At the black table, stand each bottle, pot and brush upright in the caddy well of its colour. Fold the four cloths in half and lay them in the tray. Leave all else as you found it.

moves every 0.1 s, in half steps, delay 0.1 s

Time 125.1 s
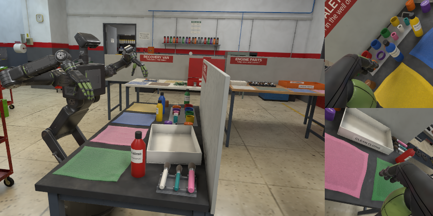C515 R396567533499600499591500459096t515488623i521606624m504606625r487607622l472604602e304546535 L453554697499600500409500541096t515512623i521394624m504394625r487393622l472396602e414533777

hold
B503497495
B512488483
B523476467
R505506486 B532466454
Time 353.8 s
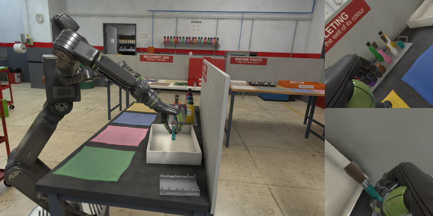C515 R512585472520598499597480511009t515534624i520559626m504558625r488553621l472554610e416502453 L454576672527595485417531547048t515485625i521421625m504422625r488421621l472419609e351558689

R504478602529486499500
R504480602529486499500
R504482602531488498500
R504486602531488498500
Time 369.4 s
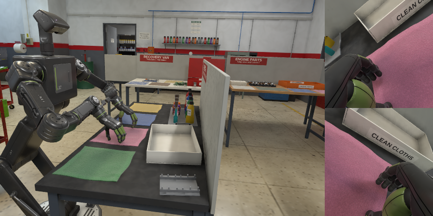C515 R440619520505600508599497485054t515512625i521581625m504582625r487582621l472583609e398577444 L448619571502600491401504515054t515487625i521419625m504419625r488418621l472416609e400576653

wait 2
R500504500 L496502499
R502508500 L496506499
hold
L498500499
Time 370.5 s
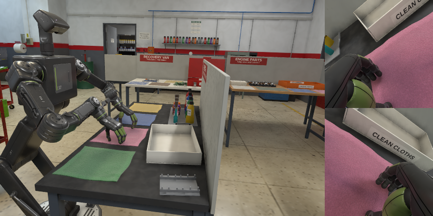C515 R440620520505600508599497485054t515512625i521581625m504582625r487582621l472583609e398577444 L448620571503600491401504515054t515487625i521419625m504419625r488418621l472416609e399576653

Rt500501500
hold
hold
L500500500
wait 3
Rm500499500 L498500499
Lt499500500
hold
hold
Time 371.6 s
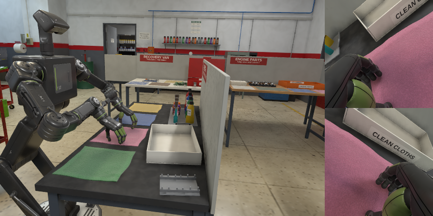C515 R440621520505600508599497485054t515512624i521581625m504581625r487582621l472583609e399576444 L448621571502600491401504515054t515487624i521419625m504419625r488418621l472416609e399576653

Rt500504500i500498500m500499500r500494500l500494500 Lt500497500i500501500m500501500r500506500l500506500
Rt500512499i500494500m500497500 L498500500t500491499i500504500m500502500
Rt501519497i500490499m500495499 Lt500497500i500502500m500501500
Rt501519497i500490499m500494499r500497500l500497500 Lt500491499i500505500m500503500r500503500l500503500
Rt500510498m500494499r500495500l500496500 Lt501490498i500506499m500505499r500503500l500503500
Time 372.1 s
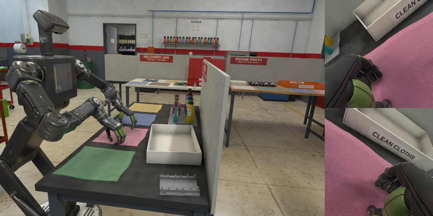C515 R440621520505600508599497485036t516525623i521574625m504578625r487576621l472578609e399576444 L448621571502600491401504515047t515483624i521421625m504420625r488424621l472422609e399576653

Rt500501500m500495500r500494500l500494500 Lt500493499i500505499m500504499l500503500
Rt499496502i500499501r500494500l500494500 Lt500497500i500503500m500503500r500504500l500504500
Rt499495502i500500501r500496500 Lt499501501m500502500l500504500
Ri500501501r500498500 Lt499502501l500502500
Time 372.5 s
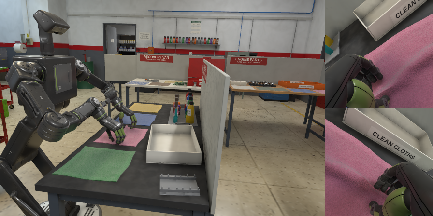C515 R440621520505600508599496485027t516529623i521570625m504572624r487569621l472571609e398576444 L448621571502600491401504515035t516475623i521427625m504424625r488428621l472426609e399576653

Rt500494501i500503500m500501501r500503500l500503500 Lt499504501i500499500m500501500r500499500l500499500
Rt499491501i500505500m500503501r500506500l500506500 Lt500505500i500498500m500500501r500496500l500496500
Rt499491501r500507500l500507500 Lt500505500r500495500l500495500
Rt499491501m500503500 Lt500505500m500499500
Rt500492501m500503500 Lt500504501
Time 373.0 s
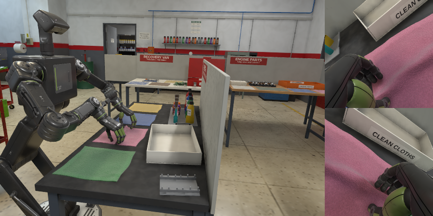C515 R440621520505600508599496485036t515523624i521574625m504574625r487573622l472576609e398576444 L448621571503600491401504515039t515479624i521425625m504425625r488426621l472424609e399576653

Lt499504501
Rt500494500
Rt500503500i500499500m500499500r500495500l500495500 Lt500496500i500501500m500501500r500506500l500505500
Rt500512499i500495500m500497500 Lt501487498i500505499m500503499
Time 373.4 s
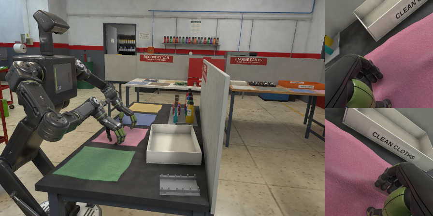C515 R440621520505600508599497485042t515518624i521575625m504576625r487576622l472577609e399576444 L448621571502600491401504515043t515482625i521425625m504425625r488424621l472422609e399576653

Rt501520496i500491498m500495499 Lt501480496i500509499m500505499
Rt502523494i500489498m500494499r500498500 Lt500497499i500501500m500501500r500503500l500503500
Rt502521493i500489497m500492498r500497500l501497500 Lt500496499i500503500m500503500r500503500l500504500
Rt501511497i500493499m500494499r500496500l501496500 Lt499507502i500498501m500499501
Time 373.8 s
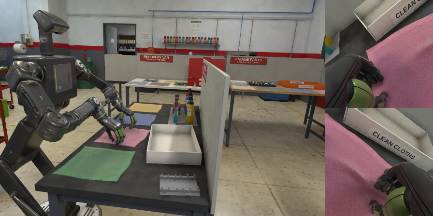C515 R440621520505600508599497485019t516535621i521567624m504572624r487571621l472573609e398576444 L448621571502600491401504515023t516468622i521431624m504428624r488430621l472427609e399576653

Rt498483505i500506502m500500501r500500501l501500500 Lt500498500i500502500m500501500
Rt498477507i500509503m500503503r500501500l500501500 Lt500492499i500505499m500502500
Rt498487505i500505502m500503502r500496500l500496500 Lt501482495i500510498m500505499r500501500l501501500
Rt500502500i500498500m500501501 Lt502480493i500512497m500506498r500502500l501502500
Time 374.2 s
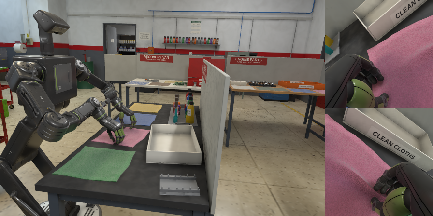C515 R440621520505600508599496485021t516532623i521567625m504568624r487569622l473571609e398576444 L448621571503600491401504515024t516469623i521432625m504429625r488432621l472431609e399576653

Rt500510498i500494499m500499500 Lt501486495m500506499r500503500l500503500
Rt500510498i500495499m500498500r500498500l500498500 Lt500497500i500503500r500504500l500504500
Rt501512497i500494499m500496499 Lt498517507i500495503m500501502r500502500l500502500
Rt501514495i500492498m500495499r500498500l500498500 Lt499516506i500494503m500497502r500503500l500503500
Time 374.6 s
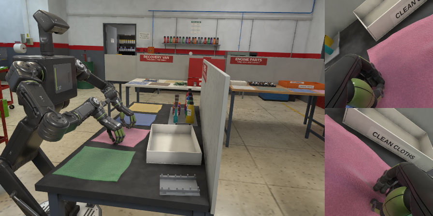C515 R440621520505600508599496485015t516536623i521564625m504568625r487564622l473566609e398576444 L448621571503600491401504515000t517452618i521441623m504436623r488435621l472434609e399576653

Rt502519492i499488496m500493498r500498500l500498500 Lt500505502i500499500m500500501r500503500l500503500
Rt502516492i499490496m500494498r500497500l500497500 Lt500503501i500502500m500504500l500502500
Rt501513494i499491497
Rt501512495m500498500r500498500l500498500 Lt499502501i500498501m500499500r500502500l500502500
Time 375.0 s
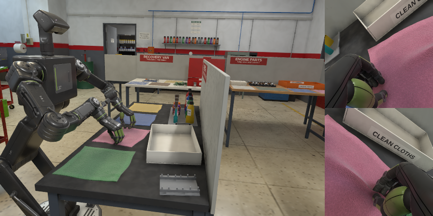C515 R440621520505600508599496485000t516545620i520560624m504561623r488562622l473564609e398576444 L448621571503600491401504515012t516464623i521439624m504436625r488439621l472437609e399576653

Rt501510496i500491498l500498500 Lt500492498i500502499m500500499r500503500l500503500
Rt501508497i500492498r500499500 Lt501485496i500506498m500502499
Rt502515493i500487496m500497499r500498500l500498500 Lt502478491i500511496m500506498
Rt502518492i500486495m500496499 Lt503478490i499512496m501507498
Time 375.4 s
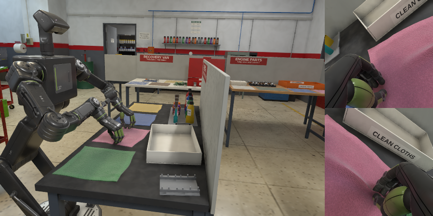C515 R440621520505600508599496485000t516545620i521560624m504560623r488560621l472561609e398576444 L448621571503600491401504515005t515459622i521441624m504438624r488442621l472440609e399576653

Rt502518491 Lt502483491i499511496m501506498r500501500l500501500
Rt502518491i499485495m500496499r500499500l500499500
Rt502518491r500499500l500499500 Lt500510506i501501502m499500503r500504500l500505500
Lt500509506
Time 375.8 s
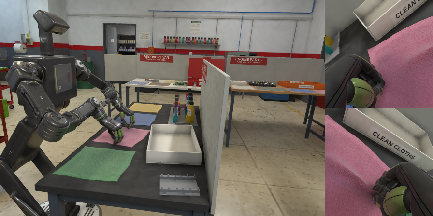C515 R440621520505600508599496485000t516546621i521560625m504558623r488558621l472560609e398576444 L448621571503600491401504515000t515450619i520443624m505444623r488443621l472441609e399576653

Rt502519490i499484494m501496498r500498500l500498500 Lt500507505i500502501m499501502r500504500l500505500
Lt500499502i500506500m500504501r500504500l500505500
Lt500496500i500506499m500505500r500504500l500505500
Rm500495499 Lt500495500i500507499m500505500r500504500l501505500
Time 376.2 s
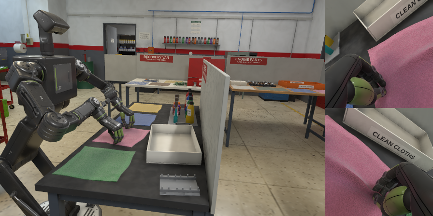C515 R440621520505600508599496485000t516546621i521560625m504558623r488556621l472558609e398576444 L448621571503600491401504515000t515457625i521445626m504446626r488448621l472447609e399576653

Li500507498m500506500r500504500
Lt501495499m500503500
Rt503520490i499483494 Lt502482494i499509497m501503498
Lt503471488i498515494m501505496
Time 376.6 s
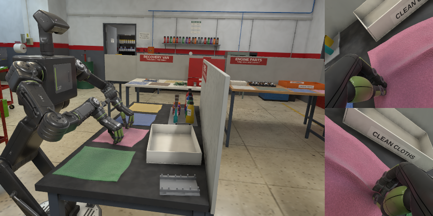C515 R440621520505600508599496485000t516546621i521560625m504558624r488555621l472557609e398576444 L448621571503600491401504515000t514457626i522448626m504451626r488452621l473451609e399576653

Rt502517492i499486495m500497499r500501500l500501500 Lt505464482i497519491m501507495
Rt500500499i499497498m500506500r500510501l499509501 L500494498t505468484
Rt499479503i500512500m500516501r500515501l500519501 L500492498t504474487i496515493m500505497r499498501l499498501
Rt499469503i500517500r500517500 L498488499t502497497i498502497m500493500r499492501l497489502
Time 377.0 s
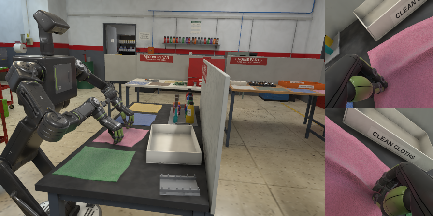C515 R440621520505600508599496485000t516546621i521560625m504559624r488557622l472559609e398576444 L448621571502600491401504515000t514450623i523448626m504450625r488453621l473451609e399576653

Rt499469503i500519501m500517502 L498490499t501524502i499484500m499477503r499475501l498476501
Rt499479501i500510500m500514501r500511499l501508499 Lt501533503i497472501m499476502r500474500l500474500
Rt499486500m500512500 Lt501537504i499479501m500482501l501482499
Rt500489500r500504500 Lt500522500i498485500m501489498r501491499l501492499
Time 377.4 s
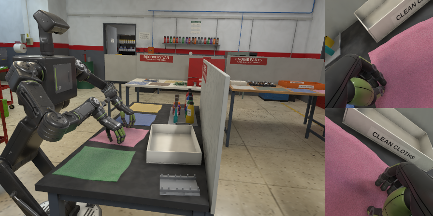C515 R440621520505600508599496485044t515518624i521578626m504577625r488575622l472577610e398576444 L448619571503600491401504515014t515463624i523437626m503432627r487432623l470431611e400576653

Lr500495499l501494499
Rt500498500m500504500r500497500l500498500
Rt500508500i500497500m500499500l500497500 Lm500499500
Rt501516499i500494499m500496500 Lr500499500
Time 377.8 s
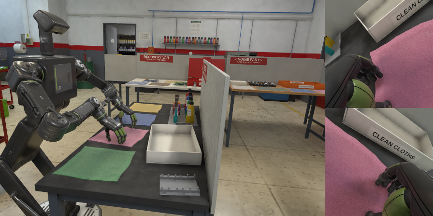C515 R440621520505600508599497485056t515511624i521579625m504585625r488579621l473581609e399576444 L448619571503600491401504515048t515484624i521422626m504422625r487422621l472420610e400576653

Rt501523497i500491499m500493500 L498498500
Rt501519497i500493499r500499500l500499500
Rt500509499m500495500r500497500l500497500
Rt500500501i500498500m500496500r500495500l500495500
